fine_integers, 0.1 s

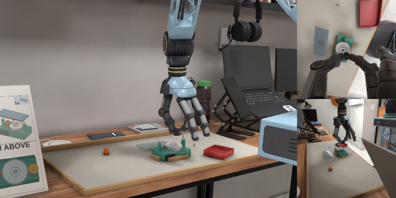R 600 -17 121, -2 -6 -100, -100 -5 2, 11, tips 0 -18 175, 30 96 176, 0 16 177, -30 95 176. Base. Camera -203 962 422, 68 -71 -16, -72 -70 5
59976,-1738,12135,22314,-21315,446,1086,0,-1838,17531,3034,9625,17595,0,1578,17742,-3034,9474,17621,0,0,0

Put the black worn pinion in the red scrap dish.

57690,-5363,12031,24421,-18381,1542,0,0,-1084,17230,3034,9425,17595,0,375,17233,-3034,9403,17651,8,-1,1
